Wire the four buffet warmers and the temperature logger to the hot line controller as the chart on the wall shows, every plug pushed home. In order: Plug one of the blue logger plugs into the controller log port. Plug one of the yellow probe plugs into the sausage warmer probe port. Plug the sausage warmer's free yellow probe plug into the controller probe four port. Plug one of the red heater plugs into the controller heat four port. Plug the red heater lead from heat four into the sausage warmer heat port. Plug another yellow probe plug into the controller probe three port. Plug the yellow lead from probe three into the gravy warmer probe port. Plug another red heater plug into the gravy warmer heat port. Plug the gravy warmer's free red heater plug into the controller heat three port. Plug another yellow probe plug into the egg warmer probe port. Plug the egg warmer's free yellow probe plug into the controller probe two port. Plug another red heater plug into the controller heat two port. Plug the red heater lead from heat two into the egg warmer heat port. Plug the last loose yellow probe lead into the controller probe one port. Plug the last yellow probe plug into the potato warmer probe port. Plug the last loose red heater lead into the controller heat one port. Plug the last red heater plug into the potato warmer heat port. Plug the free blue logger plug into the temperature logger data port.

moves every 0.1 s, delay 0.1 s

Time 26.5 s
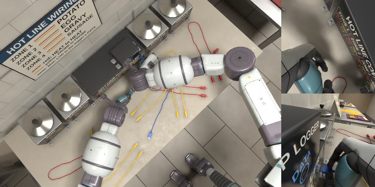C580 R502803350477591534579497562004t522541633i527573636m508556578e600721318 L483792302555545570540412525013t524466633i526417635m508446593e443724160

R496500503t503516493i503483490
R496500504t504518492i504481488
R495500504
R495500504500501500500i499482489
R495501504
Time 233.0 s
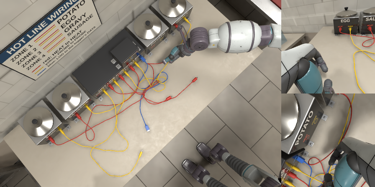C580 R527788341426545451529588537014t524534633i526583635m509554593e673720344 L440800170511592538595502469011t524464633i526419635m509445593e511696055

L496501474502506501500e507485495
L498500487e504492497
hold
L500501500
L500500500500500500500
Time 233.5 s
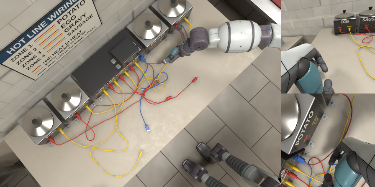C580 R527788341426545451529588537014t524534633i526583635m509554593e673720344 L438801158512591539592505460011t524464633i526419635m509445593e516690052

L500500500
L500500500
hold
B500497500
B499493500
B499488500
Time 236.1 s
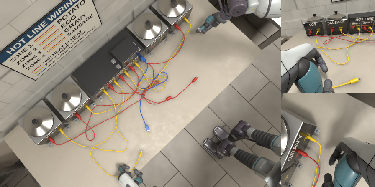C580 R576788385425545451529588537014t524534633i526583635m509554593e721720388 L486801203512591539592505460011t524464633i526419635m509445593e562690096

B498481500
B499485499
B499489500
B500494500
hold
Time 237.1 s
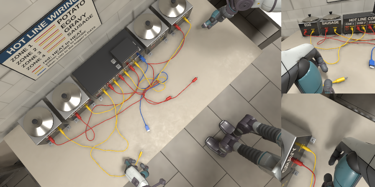C580 R583788392425545451529588537014t524534633i526583635m509554593e729720394 L492801209512591539591505460011t524464633i526419635m509445593e569690103

hold
hold
L500503503
L502507507
L504514512
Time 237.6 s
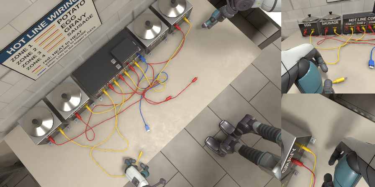C580 R583788392425545451529588537014t524534633i526583635m509554593e729720394 L493801210512591539592505460011t524464633i526419635m509445593e569690103

L504519516
L504521517500499500500
L503520514t500499500i500501500
L502518509t500496500i501505500
L501515504
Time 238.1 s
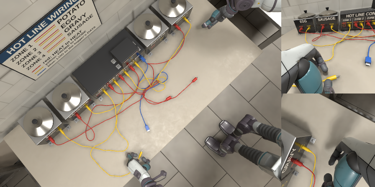C580 R583788392425545451529588537014t524534633i526583635m509554593e729720394 L495810217512591539592505461011t524464633i526419635m509445593e565698106

L501511501i501504500
L501507500i500502500
hold
Lt499500502
L499505500t499501501i500504499m500500499
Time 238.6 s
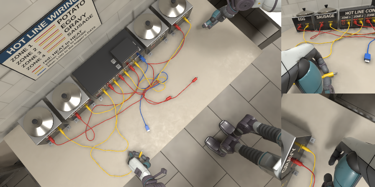C580 R583788392425545451529588537014t524534633i526583635m509554593e729720394 L495814218512591539592505461003t525458631i527425635m509445593e563700108

Lt500495499i502509496m500501496
L499505500500500501500t501489496i503514493
R498503500 Lt501486496i503514493m500500496
R498507500 Lm500500496
R498510500 Lt500485495i501514493m500500496
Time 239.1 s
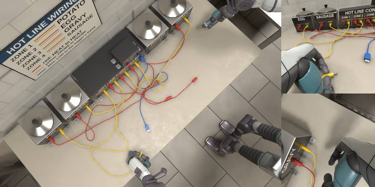C580 R583788392425545451529588537014t524534633i526583635m509554593e729720394 L495814218512591539592505461000t526456630i529430633m509446589e563701108

R498510501500499500500 Lm500500496
L499505499t501485494i502515492m500500496
Li503515492m500500496
L499503498
L499501499m500499497
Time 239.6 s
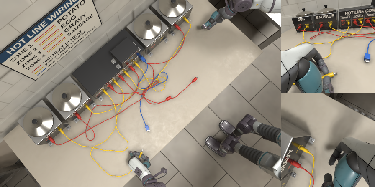C580 R583791392426545450528588537014t524534633i526583635m509554593e728722394 L495814218511591539592505461000t526456631i527431634m509446582e563701108

L500495499
L500487501
R500500500 L503475509500498500500t501486493i502513492m500499499
L506467518499496499500t501490495i501510494m500499498
L510460529499494498500t501493497i501506497
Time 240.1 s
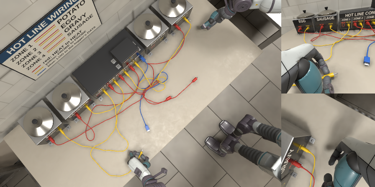C580 R582791392426545450528588537014t524534633i526583635m509554593e728722394 L495809219511591539592505462000t525456632i528431635m509445579e565699106

L512457538499492497500t501491496i502508496
L513455543498491497500t501489495i502510495
L514456545498490497500t502487494i502511494m500500501
L515460547498490496500t502486492i502513492
L516465550499490496500t502484492i502515491
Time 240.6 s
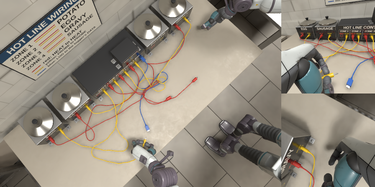C580 R583791392426545450528588537014t524534633i526583635m509554593e728722394 L501787238510592539597500475000t525455632i528431635m509444578e562698109

L517470553499489496500
L518474556498488496500t502482491i502517490
L518477558498488496500
L519481559499488495500e450476568
L519485560499487495500e453477574
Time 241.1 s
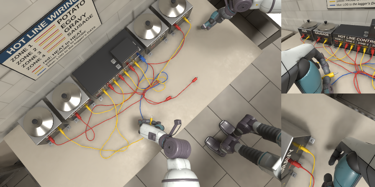C580 R582791392426545450528588537014t524534633i526583635m509554593e728722394 L510772264508592539600493495000t524455632i529431635m509444578e541691130

L519487561499487495500e457476580
L520493562499487495500
L520497561499487495500
L520498562500487495500
L520503561500487495500e484493585
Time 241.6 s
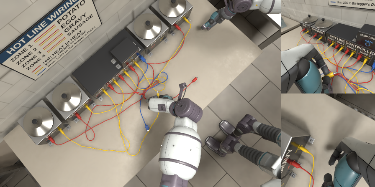C580 R582791392426545450528588537014t524534633i526583635m509554593e728722394 L521766298507591540596484521000t524455632i527431636m509444578e519680178

L520508560500487495500e490497584
L519509560501488496500t505482490i503517490e496501581
L520517558501488496500e499510575
L519519557501487496500e504514573
L518522556501488496500e508517568
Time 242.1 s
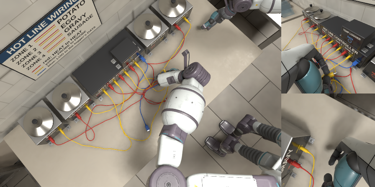C580 R583792392426545450529588537014t524534633i526583635m509554593e728722394 L530771325505591542589477540000t524455632i529431636m509444578e516681211

L517527553502489496500e511520563
L516535549502489496500
L515540546502490497500
L514541544502491498500
L512540542502491498500
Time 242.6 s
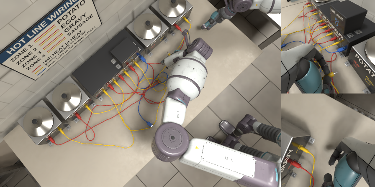C580 R583792392426545450528588537014t524534633i526583635m509554593e728722394 L539786351503590544577470556000t525455632i529431636m509444578e523693243

L506535538502492498500
L498526532502495499500
L493516522
L491508512
L494502504501500500500
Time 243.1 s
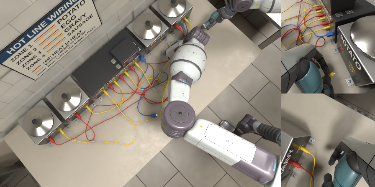C580 R583792392426545450528588537014t524534633i526583635m509554593e728722394 L541802370501589546569466564000t525455632i529431636m509444578e532705261

L497500501t504484490i501515491
Lt504488493i500511494m500500499
Lt503492495i498508496
Lt503492496i498508496
Li501507497
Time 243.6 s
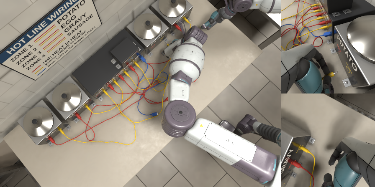C580 R583792392426545450528588537014t524534633i526583635m509554593e728722394 L539802371501588547569466564000t525455632i527431636m509444578e532706261

Lm500500501
hold
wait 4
L497501502499501499500
L494502505498503498500
L491503509496504497500
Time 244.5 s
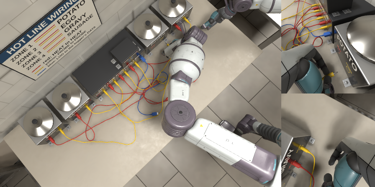C580 R583792392426545450528588537014t524534633i526583635m509554593e728722394 L539802371501589547569466563000t526455633i527431636m509444578e532706261

L490503512496504496500
L489501512
L490500510
L492499508
L494500506500499500500
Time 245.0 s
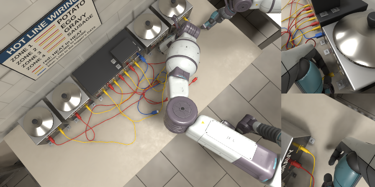C580 R582792392426545450528588537014t524534633i526583635m509554593e728722394 L534804376507590542571466561000t526455633i527431636m509444579e534707265

L495500504500498500500
L497500504500497501500t502490495
L497499504500496501500t503488493i502509495
L496500504500495500500t503486492i502511494
L497500504500496500500t503485491i503513493
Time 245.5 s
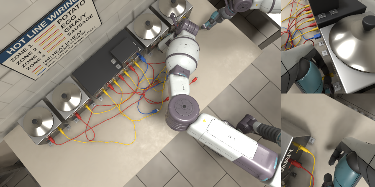C580 R583791392426545450528588537014t524534633i526583635m509554593e728722394 L532803378505590542569466564000t526455633i527430636m509444579e536707267

L496500504500497500500t503483490i503514492
L495499504500497500500t504482489i503516491
L495499505i502517490
L495499505500498501500
L494500505500498501500
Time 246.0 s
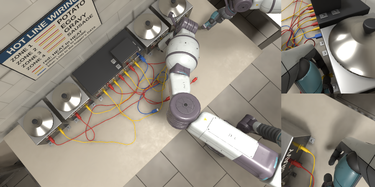C580 R583791392426545450528588538014t524534633i526583635m509554593e728722394 L532803379504591542565466568000t525455632i527430636m509444579e537708269

L494500505500498500500
L494500505
hold
hold
hold
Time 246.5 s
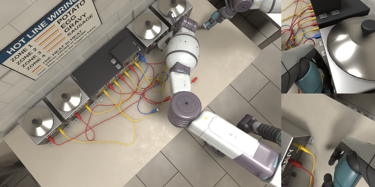C580 R583791392426545450528588537014t524534633i526583635m509554593e728722394 L531803380502590543563466569000t525455632i527430636m509444579e538708270

hold
Lt503490495i502509495
Lt499500500i500501500
L498500501t500501500i500499500
hold
Lt501501500i500499500
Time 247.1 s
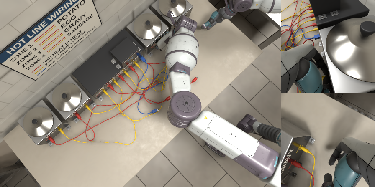C580 R582791392426545450528588537014t524534633i526583635m509554593e728722394 L530803380502590543563466569000t524456633i527429637m509444579e538708270

Lt501502500i500498500
Lt500505500i499494500m500500501
Lt500509500i499490499m500501506
Lt499507501m500500507
Lm500500507
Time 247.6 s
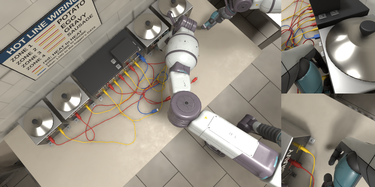C580 R583792392426545450528588537014t524534633i526583635m509554593e728722394 L530803380502591542563466569009t525463632i526421636m509445582e538708270

Li500499500m500500507
Lm500501506
Lm500501505
L501500500
L502500499
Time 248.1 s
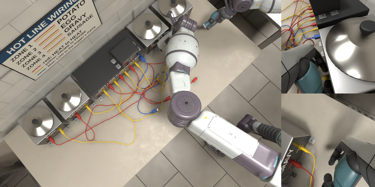C580 R583792392426545450528588537014t524534633i526583635m509554593e728722394 L530803380502591542563466569012t524465634i526419636m509446592e538708270

L502499498t500499500
L502494496
L502487492
L502483489
L502484489
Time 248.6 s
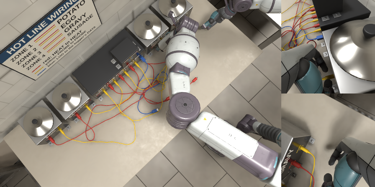C580 R583792392426545450528588537014t524534633i526583635m509554593e728722394 L531799377502590543563466569011t524464634i526419636m509446593e535705267

L502489493
L500495497
hold
hold
hold
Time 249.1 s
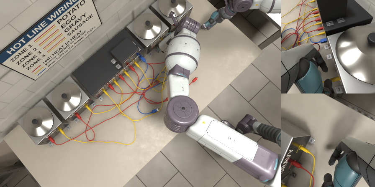C580 R583792392426545450528588537014t524534633i526583635m509554593e728722394 L532796375502591542563466569011t524464634i526419636m509446593e534704265

L500499492500505501500t500502500i500499500e495493493
L500498483499510502500
L498497468499519504500
L498497456498527506500
L497498447498532508500
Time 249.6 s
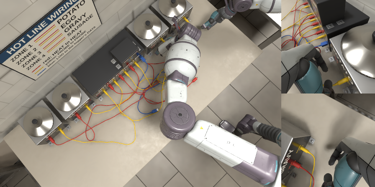C580 R583792392426545450528588537014t524534633i526583635m509554593e728722394 L532796367506591540577470556013t524466634i526418636m509446593e530700259

L497499445499534508500
L498502444500535507500
L498503445501535507500e483487429
L498505445502534507500e487489426
L498505445503534507500e491492421
